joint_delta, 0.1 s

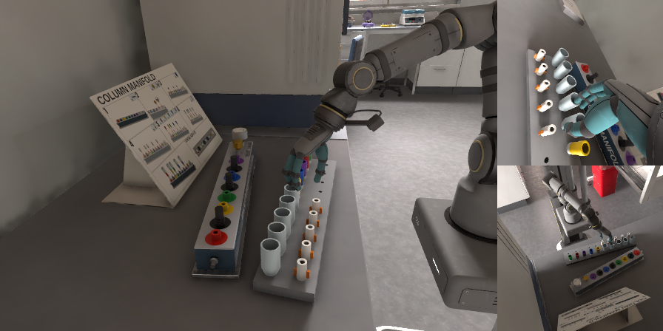R joints -89 -24 -73 120 -13 33 -18, 445 101 106, 1 0 -100, 80 60 1, 37, tips 12 15 104, 20 64 106, 5 64 105. Torso joints 459. Base. Camera 432 689 431, 19 -87 -44, -98 -20 -4

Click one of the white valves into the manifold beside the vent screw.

R596485576558483483523501t500501500i501500500m500500500 B500500500
